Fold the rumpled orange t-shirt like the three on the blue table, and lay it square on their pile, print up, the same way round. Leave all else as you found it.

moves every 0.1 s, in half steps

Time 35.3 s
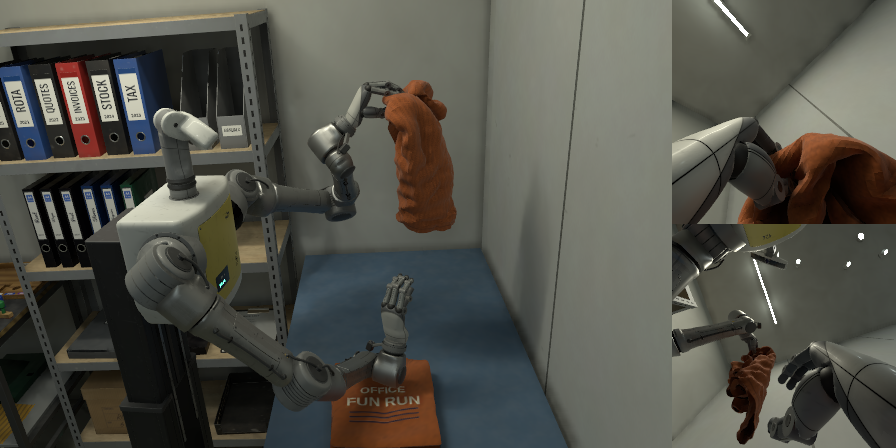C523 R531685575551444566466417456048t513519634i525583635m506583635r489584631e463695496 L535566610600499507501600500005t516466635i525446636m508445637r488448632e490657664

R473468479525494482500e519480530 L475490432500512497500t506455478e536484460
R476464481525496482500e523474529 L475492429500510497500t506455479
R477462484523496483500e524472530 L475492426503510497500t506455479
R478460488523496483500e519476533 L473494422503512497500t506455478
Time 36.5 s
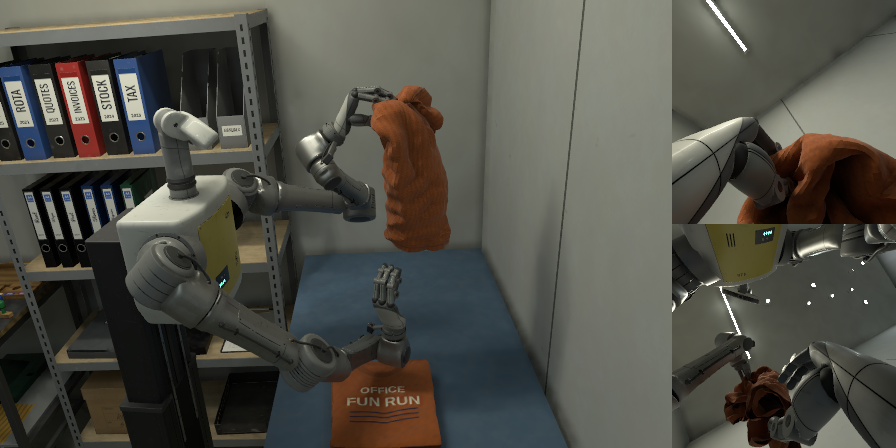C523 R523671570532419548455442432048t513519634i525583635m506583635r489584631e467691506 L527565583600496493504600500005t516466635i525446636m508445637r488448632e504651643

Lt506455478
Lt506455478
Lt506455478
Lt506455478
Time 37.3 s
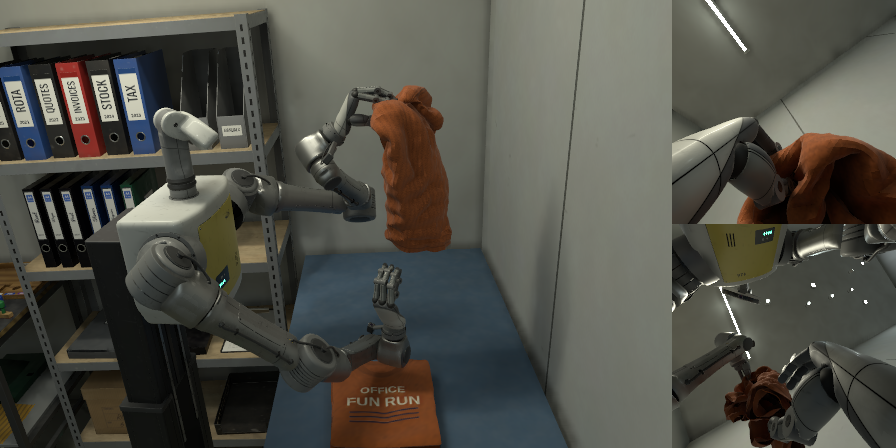C523 R523671570532419548455442432048t513519634i525583635m506583635r489584631e467691506 L527565582600496493504600500005t516466635i525446636m508445637r488448632e504651643

Lt506455478
Lt506455478
Lt506455478
Lt506455478
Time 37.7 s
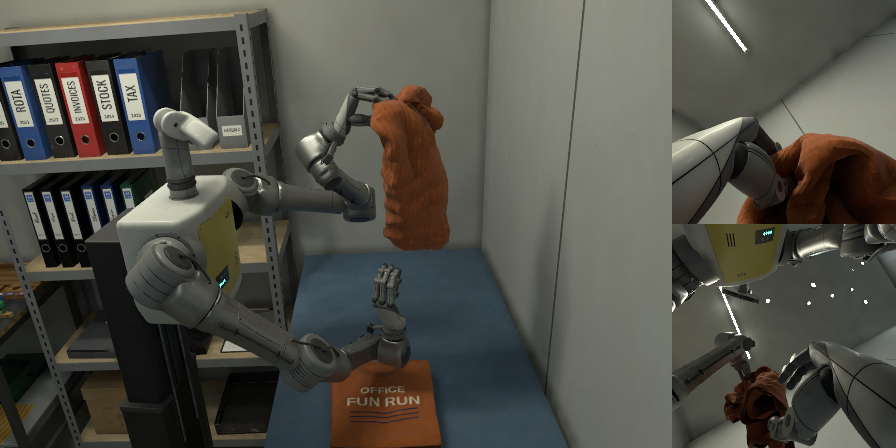C523 R523671570532419548455442432048t513519634i525583635m506583635r489584631e467691506 L527565582600496493504600500005t516466635i525446636m508445637r488448632e504651643

Lt506455478
Lt506455478
Lt506455478
Lt506455478
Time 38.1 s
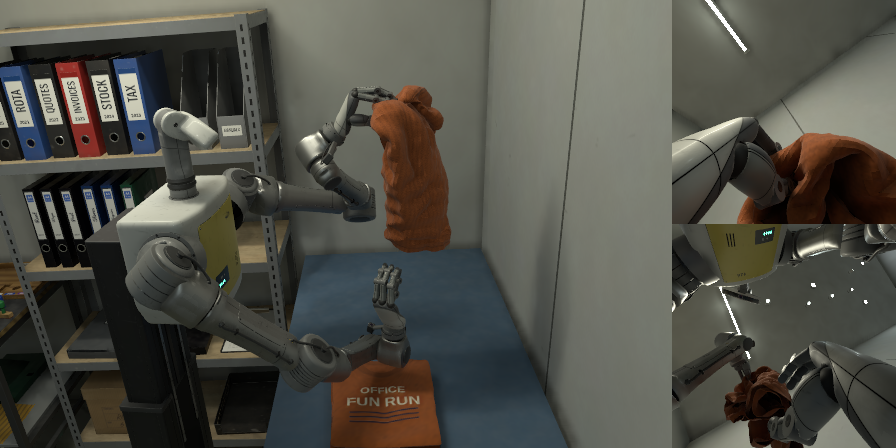C523 R523671570532419548455442432048t513519634i525583635m506583635r489584631e467691506 L527565582600496493504600500005t516466635i525446636m508445637r488448632e504651643

Lt506455478
Lt506455478
Lt506455478
Lt506455478
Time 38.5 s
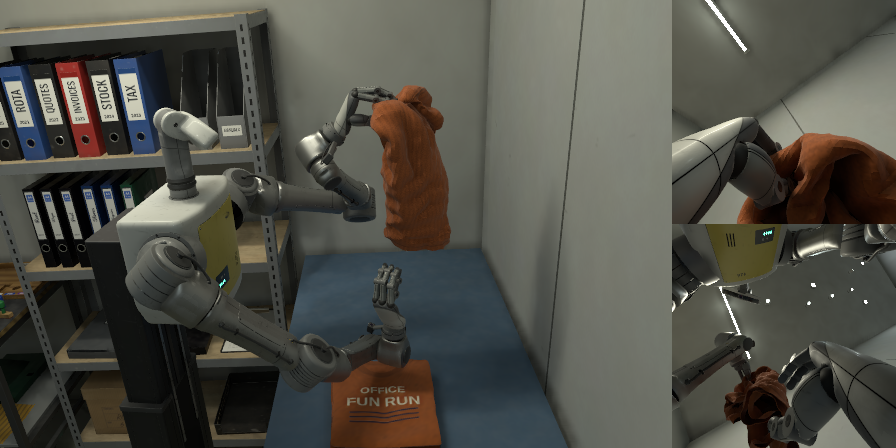C523 R523671570532419548455442432048t513519634i525583635m506583635r489584631e467691506 L527565582600496493504600500005t516466635i525446636m508445637r488448632e504651643

Lt506455478
Lt506455478
Lt506455478
Lt506455478
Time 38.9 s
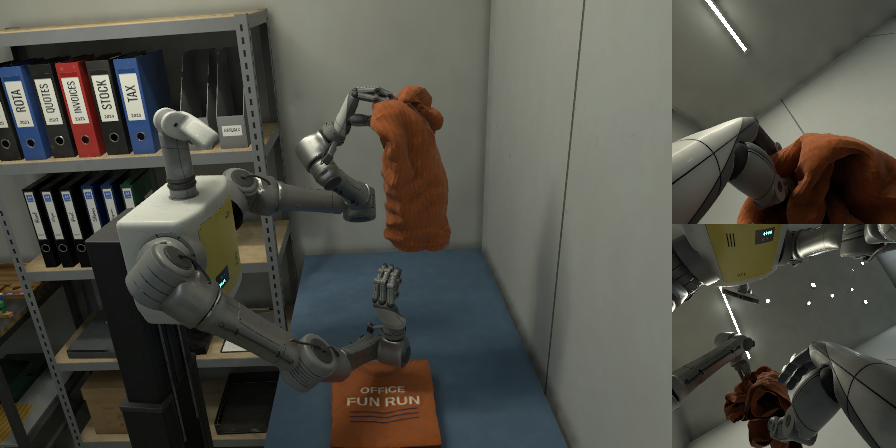C523 R523671570532419548455442432048t513519634i525583635m506583635r489584631e467691506 L527565582600496493504600500005t516466635i525446636m508445637r488448632e504651643

Lt506455478
Lt506455478
Lt506455478
Lt506455478
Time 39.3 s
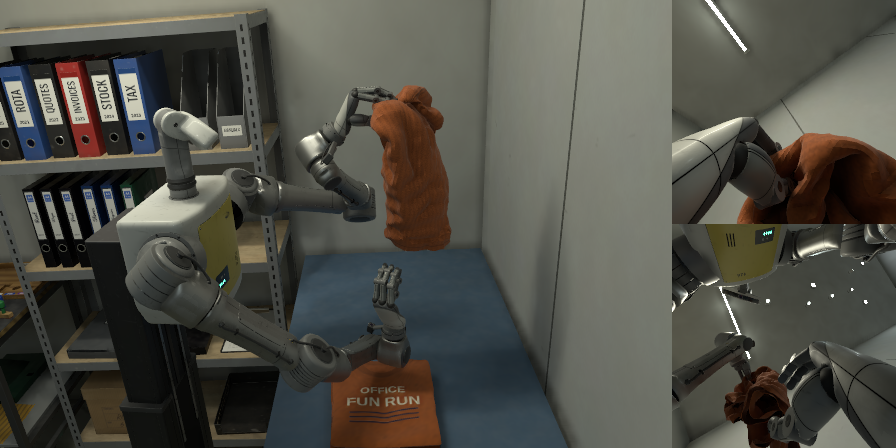C523 R523671570532419548455442432048t513519634i525583635m506583635r489584631e467691506 L527565582600496493504600500005t516466635i525446636m508445637r488448632e504651643

Lt506455478
Lt506455478
Lt506455478
Lt506455478
Lt506455478
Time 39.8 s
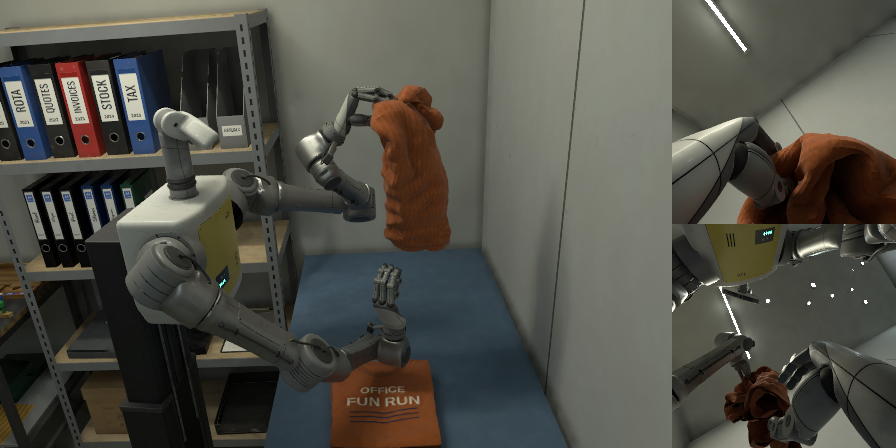C523 R523671570532419548455442432048t513519634i525583635m506583635r489584631e467691506 L527565582600496493504600500005t516466635i525446636m508445637r488448632e504651643

Lt506455478
Lt506455478
Lt506455478
Lt506455478
Lt506455478
Lt506455478
Lt506455478
Lt506455478
Lt506455478
Lt506455478
Lt506455478
Lt506455478
Lt506455478
Lt506455478
Lt506455478
Lt506455478
Lt506455478
Lt506455478
Lt506455478
R497496497t500497500i500502500m500503500r500502500 Lt506455478
R498496496t499494500i500506500m500506500r500506500 L496496499499504499500t506455478
R501494493500502500500t499491500i500508500m500509500r500509500 L496492499499510499500t506455478
R505492488500504500500e512490492 L497490500501516499500t506455478
R506490487499504501500r500503500e518486486 L497488500501522499500t506455478
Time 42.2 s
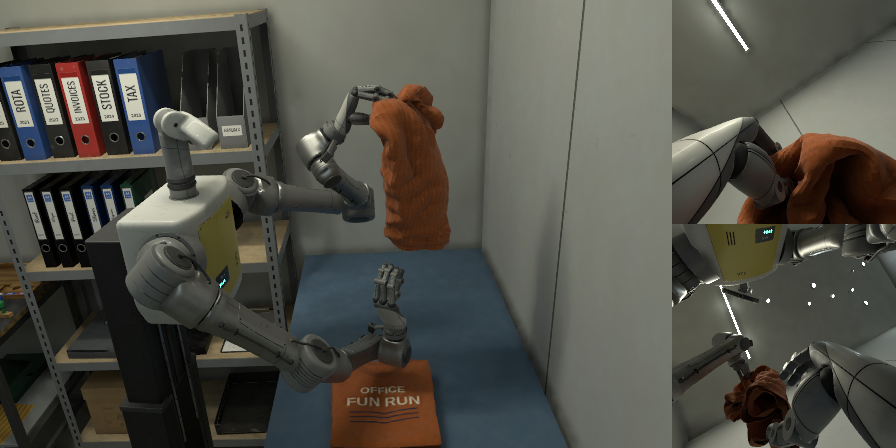C523 R524671569533419548454442433064t512511634i525591635m506591635r489592631e467691505 L527564582599496487504600499005t516466635i525446636m508445637r488448632e503651645

R508490485e516486485 L497488503501524499500t506455479
R508490485497504500500e514488488 L496488502499524499500t506455479
R506492487497504500500 L497488500499522499500t506455478
R508492485499504501500 L497488500500522497500t506455478
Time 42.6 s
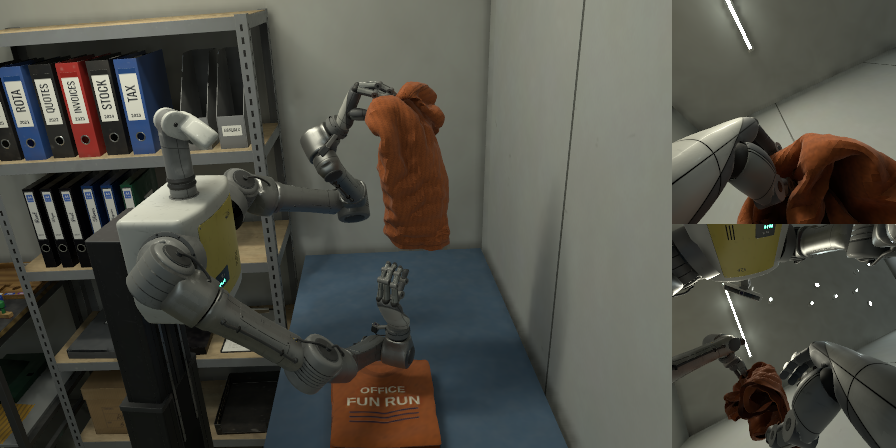C523 R526669566535420548453440435066t512510634i525592635m506592635r489593631e470688501 L527562583596496471503600498005t516466635i525446636m508445637r488448632e499653652

R508490485499502501500 L499488501501522499500t506455478
R506490487499502501500e498504493 L499488501501522499500t506455479
R506492487499504501500e494508495 L499488501500522500500t506455479
R508492485499504501500e494508495 L499488501499522499500t506455479
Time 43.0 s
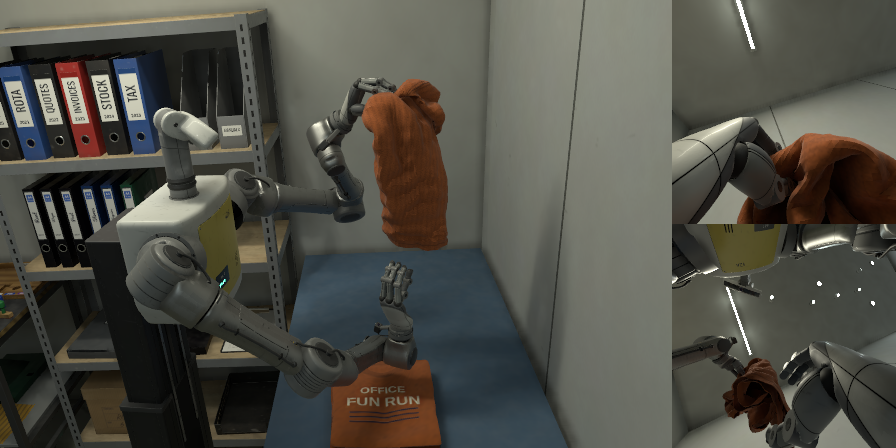C523 R528668564537421549453439436066t512510634i525592635m506592635r489593631e470689498 L527560583590497456503600498005t516466635i525446636m508445637r488448632e495655657

R508490485499504501500 L497488500499524499500t506455479
R508490485499504501500 L499488499500524497500t506455478
R506492487 L500488500501522499500t506455478
R508492485499502501500 L499488501500522500500t506455479
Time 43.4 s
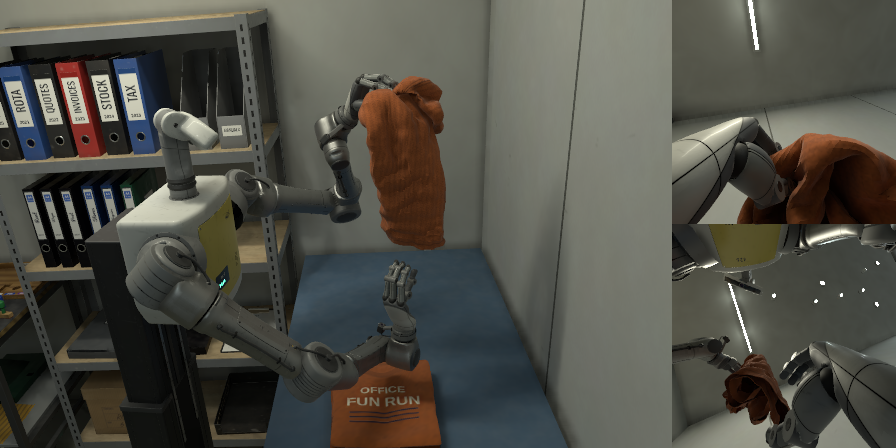C523 R531667562539422548452438438066t512510634i525592635m506592635r489593631e470689496 L527558582581496442503600498005t516467635i525446636m508445637r488448632e492656661

R508490485499504501500 L499488501499522499500t506455479
R508490485499504501500 L500488500499522499500t506455479
R506490487499504501500 L500488500501522499500t506455479
R508492485 L500486500501522499500t506455479
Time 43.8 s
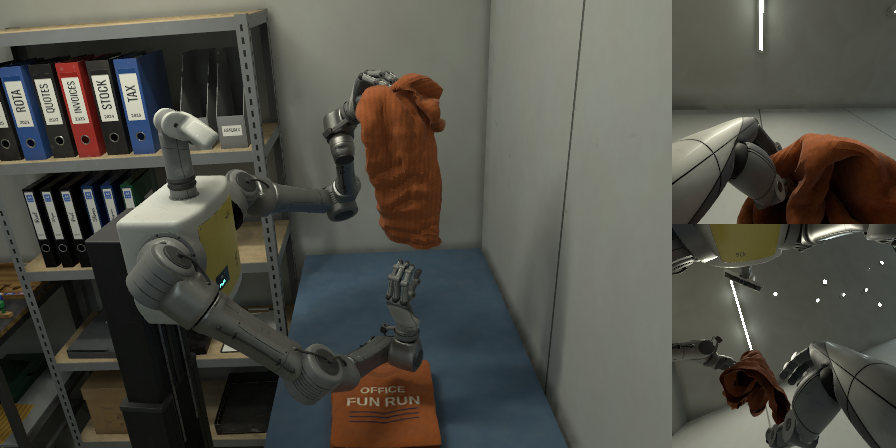C523 R533665559541423548451437440066t512510634i525592635m506592635r489593631e470689493 L528556583571496430502600497005t516467635i525446636m508445637r488448632e489656665

R506492487497504500500 L499488501499524499500t506455479
R506490487 L500488500499524499500t506455479
R508490485499504501500 L500488500500522500500t506455479
R508490485499504501500 L501488499500522500500t506455479
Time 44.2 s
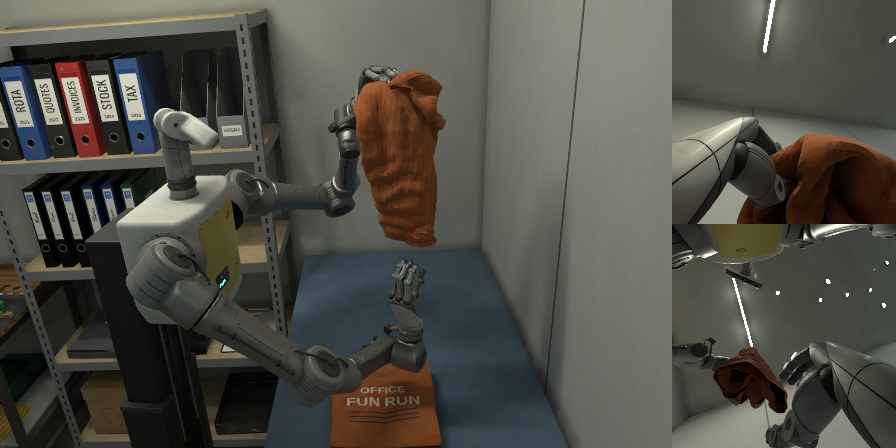C523 R535664557542424549450435442066t512510634i525592635m506592635r489593631e471688490 L528554583559496419502600497005t516467635i525446636m508445637r488448632e487654669

R506492484499504501500 L500488500500522500500t506455479
R506492487 L500488497499520499500t506455479
R504492490499502501500 L499490499499516499500t506455479
R501492493 L499494499500512500500t506455478
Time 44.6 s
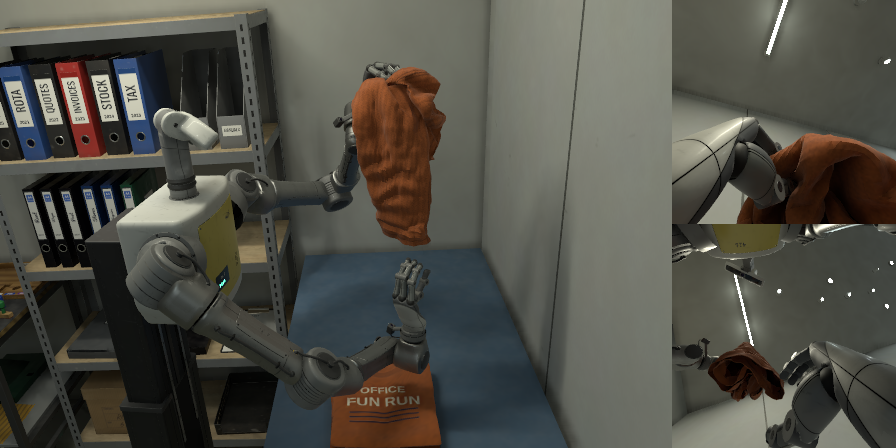C523 R537663555544425549449434444066t512510634i525592635m506592635r489593631e471688488 L528552583547496412501600496005t516467635i525446636m508446637r488448632e485650672

L497496497t506455478
R497498497 Lt506455478
R497498497 Lt506455478
Lt506455478
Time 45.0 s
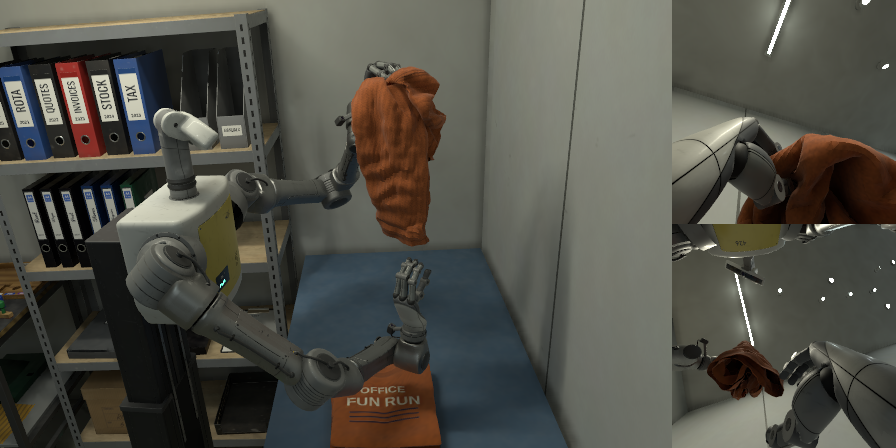C523 R538662554545425549449434444066t512510634i525592635m506592635r489593631e471688487 L528552583545496411501600496005t516467635i525446636m508446637r488448632e485649673

Lt506455478
Lt506455478
Lt506455478
Lt506455478
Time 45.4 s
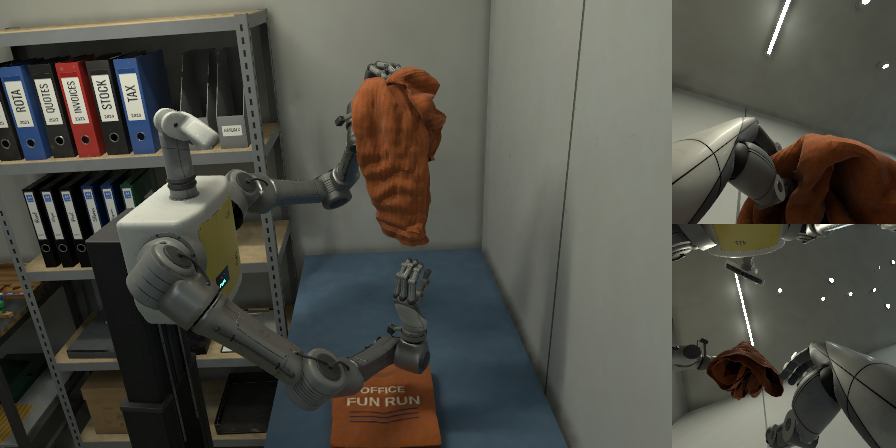C523 R538662554545425549449434444066t512510634i525592635m506592635r489593631e471688487 L528552583545496411501600496005t516467635i525446636m508446637r488448632e485649673

Lt506455478
Lt506455478
Lt506455478
L496496496t506455478
Lt506455478
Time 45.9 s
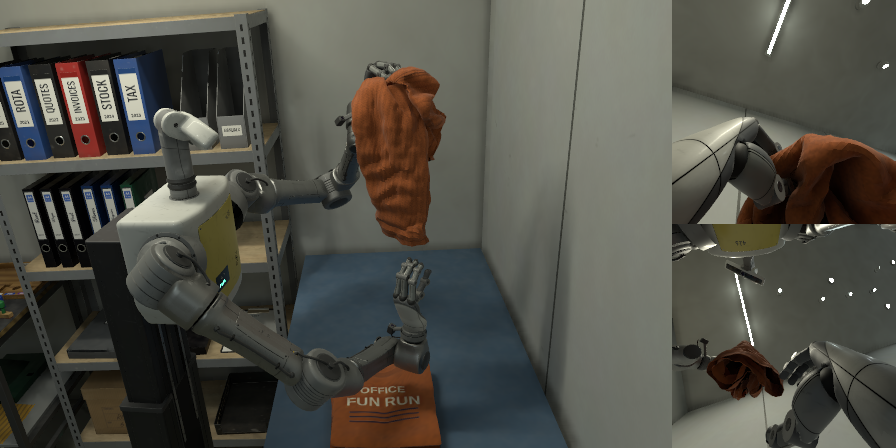C523 R538662554545425549449434444066t512510634i525592635m506592635r489593631e471688487 L528552583545496411501600496005t516467635i525446636m508446637r488448632e485649673

Lt506455478
Lt506455478
Lt506455478
Lt506455478
Lt506455478
Lt506455478
Lt506455478
Lt506455478
Lt506455478
Lt506455478
Lt506455478
Lt506455478
Lt506455478
Lt506455478
Lt506455478
Lt506455478
Lt506455478
Lt506455478
Lt506455478
Lt506455478
Lt506455478
Lt506455478
Lt506455478
Lt506455478
Lt506455478
Lt506455478
Lt506455478
Lt506455478
Lt506455478
Lt506455478
Lt506455478
Lt506455478
Lt506455478
Lt506455478
Lt506455478
Lt506455478
Lt506455478
Lt506455478
Lt506455478
Lt506455478
Lt506455478
Lt506455478
Lt506455478
Lt506455478
Lt506455478
Lt506455478
Rm500499500 Lt506455478
R497494497501500499500t499497500i500504500m500503500r500503500 Lt506455478
R497486497503496497500t499494500i500507500m500507500r500507500 Lt506455478
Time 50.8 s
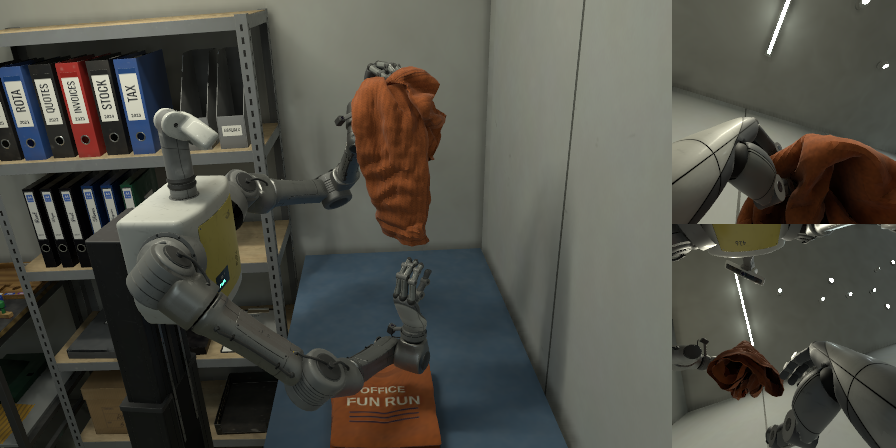C523 R538662554544425548449434444068t512509634i525593636m506593635r489593631e472688487 L528552583545496411501600496005t516467635i525446636m508446637r488448632e485649673

R499474499505492494500t499492500i500508500m500508500r500508500 Lt506455478
R499466499508490494500 Lt506455478
R499460499510490492500 Lt506455478
R499458499510488492500e521476516 Lt506455478
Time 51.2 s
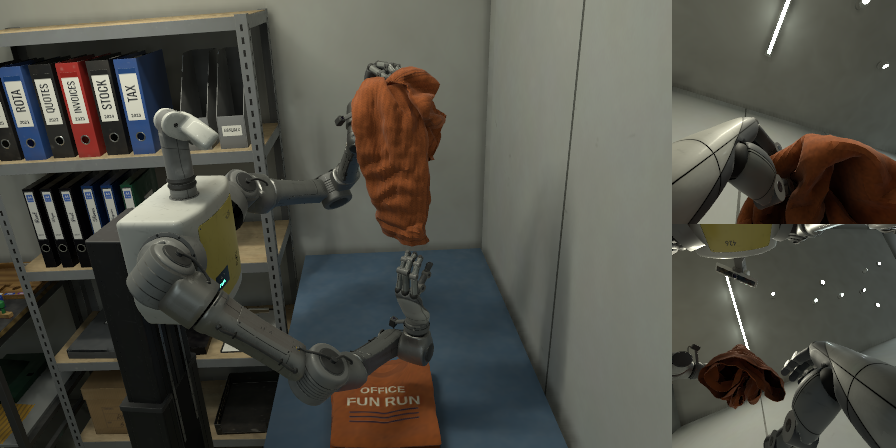C523 R538656554538421547450439438083t511501634i525600636m506600635r489601631e474685489 L528552583545496411501600496005t516467635i525446636m508446637r488448632e485649673

R497458497508490494500e519476512 Lt506455478
R498460496507492495500e515480508 Lt506455478
R498460496507494495500e512484508 Lt506455478
R497460497507494495500e513484506 Lt506455478
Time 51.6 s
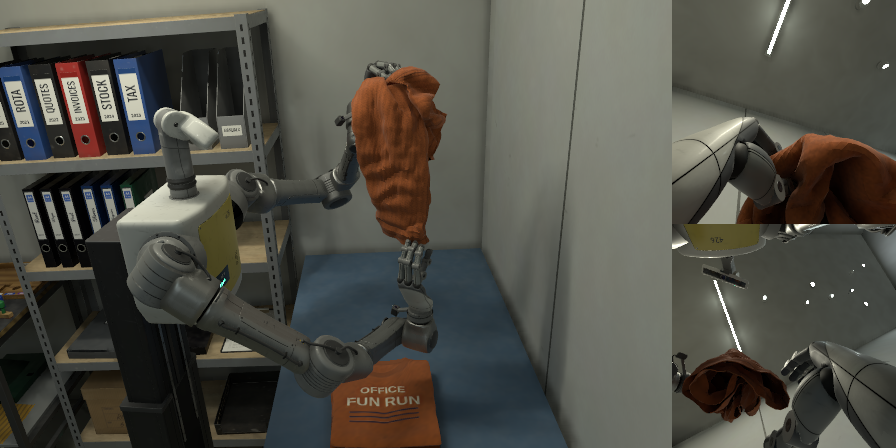C523 R538648554532417545452444432083t511501634i525600636m506600635r489601631e477681490 L528552583545496411501600496005t516467635i525446636m508446637r488448632e485649673

R496458499507496495500 Lt506455478
R497458497506496497500 Lt506455478
R497464497506496497500 Lt506455478
R497470497504496496500 Lt506455478
